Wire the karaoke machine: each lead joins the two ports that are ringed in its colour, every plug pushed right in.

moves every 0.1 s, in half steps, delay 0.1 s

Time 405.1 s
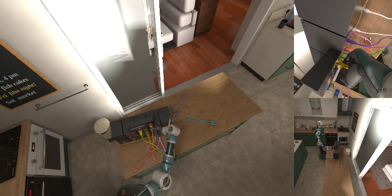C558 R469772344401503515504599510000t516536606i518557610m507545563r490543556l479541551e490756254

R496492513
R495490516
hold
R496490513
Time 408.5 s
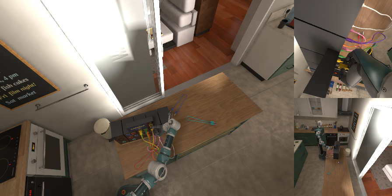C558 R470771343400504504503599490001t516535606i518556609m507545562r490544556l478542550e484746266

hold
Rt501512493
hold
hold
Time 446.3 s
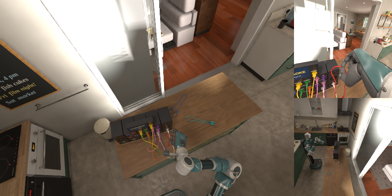C558 R513723316460578548543470585000t518538607i520552608m506545565r490543558l479541552e590739269

R575524565498520510500
R571526570498520510500
R560530575498520510500
R548534579499520512500
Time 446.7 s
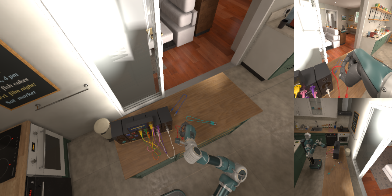C558 R529728330461576552557476578000t518538607i520552608m506545565r490543558l479541552e598746265

R537542582498518510500
R528544578500518509500t500505497i500494496
R514528549t500506497i501494496m500500499r500500499l500501499
R503510514501504502500t501507497i502493496
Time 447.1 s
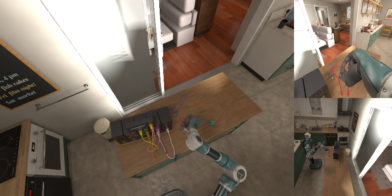C558 R538736348462574556569482571000t518538607i519551608m506545565r490543558l479541552e599750266

Rt501508496i502492495r500501498
R499496494t500505497i500495496m500500499
Rt499504498i499496497
R501508515501504502500m500500501r500499501l500499501
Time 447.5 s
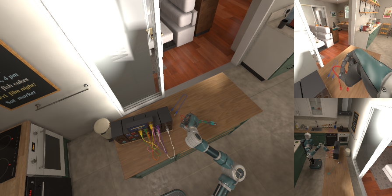C558 R539738350463573557570482569000t518538607i520551608m506545564r490543556l478542551e598751266

R505528542500510504500
R507542559499512507500
R505544563497514508500r500500501
R501538551499512507500i500495497
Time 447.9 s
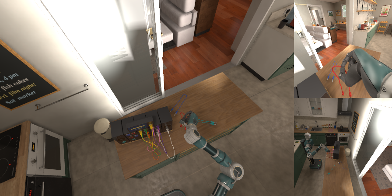C558 R540743358464573558574485565000t518538607i520552608m506545564r490542557l478541552e596752268

R497534542501510506500
R494536532500508504500e484506513
R490542525499508503500
R492552515499506503500
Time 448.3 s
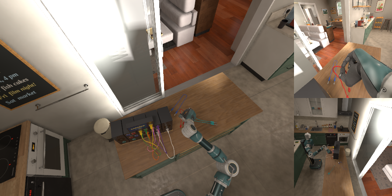C558 R540751368465572560579489560000t518538607i519552608m506545564r490542558l478541552e592754272

R497568508
R513576500
R532580493497500499500
R553576485495500498500m500499501
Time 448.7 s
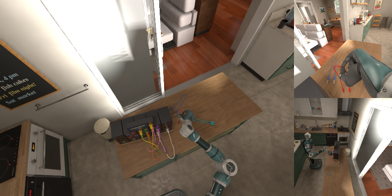C558 R539764371465572560581490558000t518538607i519552608m506545564r490542558l478541552e593758271

R566570480492500497500
R576566477491500496500
R580566477491500496500
R580568477488500495500
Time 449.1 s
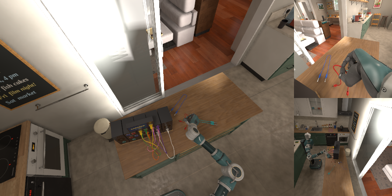C558 R553779368467575557581492558000t518538607i519552608m506544565r490542558l478541552e602763264

R578568477488500495500
R574570478486500494500
R572572479483500493500
R571576480480500492500
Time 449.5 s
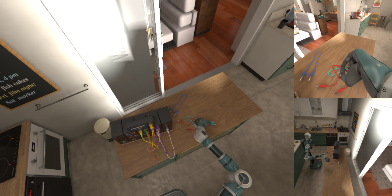C558 R569794363469581550581494559000t518538607i519552608m506544565r490542558l478541552e610765255

R569580481479500490500
R567580482479500490500
R564578481479500490500
R563576482482500491500
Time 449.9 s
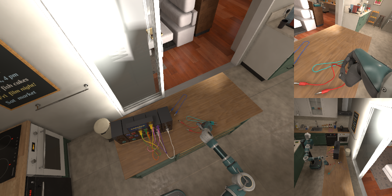C558 R584811360475589538580497560000t518538607i519552608m506544565r490542558l478541552e613766251

R558572482486500494500
R551566486491500496500
R543562487494500496500
R537556488
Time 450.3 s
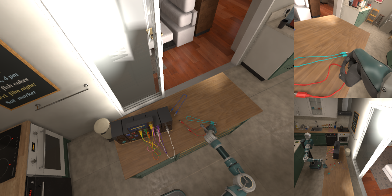C558 R596827356479593528580500560000t518538607i519552608m506544565r490542558l478541552e614768249

R532554488
R532550488
R529546490
R522534491
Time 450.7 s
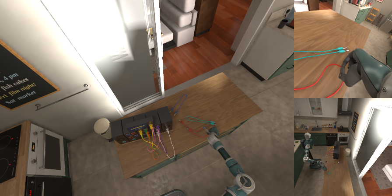C558 R604838355479594527580500560000t518538607i519552608m506544565r490542558l478541552e615770248

R513524494
R507512496
hold
hold
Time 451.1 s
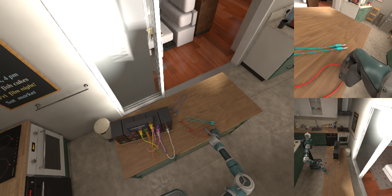C558 R607844354479594527580500560000t518538607i519552608m506544565r490542558l478541552e615771248

hold
hold
hold
R498496496
